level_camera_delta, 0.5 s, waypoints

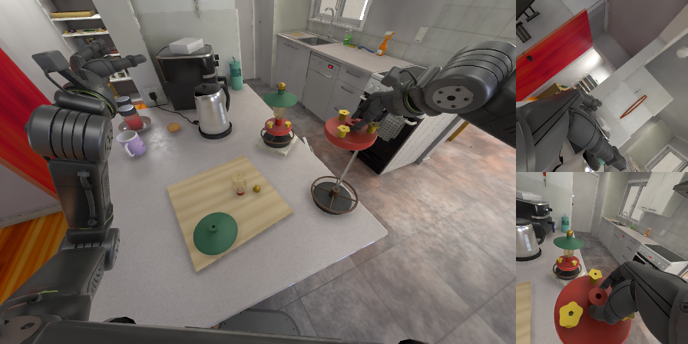R 241 240 385, -40 90 18, 32 -5 95, 15, tips 13 20 104, 13 57 105, 5 38 52, -9 36 47, -18 36 43. L -266 88 394, 43 -17 89, 90 12 -41, 81, tips 13 10 103, 18 -89 104, 3 -89 105, -11 -90 102, -24 -88 86. Base. Camera 1484, 0 74 67, 100 1 0

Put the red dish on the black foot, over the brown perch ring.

R538504485499509500485t502515496i502485496m500500500r500500500l500500500 L500500500500500500500
